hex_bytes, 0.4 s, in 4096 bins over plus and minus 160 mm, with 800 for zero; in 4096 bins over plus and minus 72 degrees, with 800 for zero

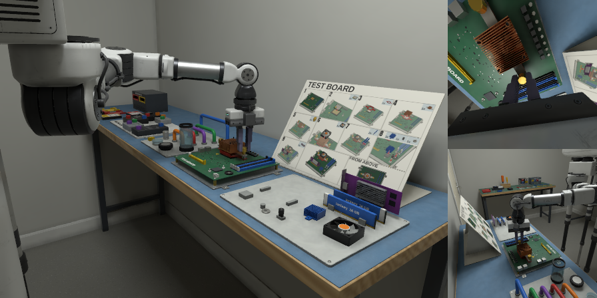R 65 291 981, 0 100 0, 94 0 34, 16. Base. Camera 353, 0 29 96, 100 -1 0

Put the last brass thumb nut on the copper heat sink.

8048018027FC80BD1DFFF800800800
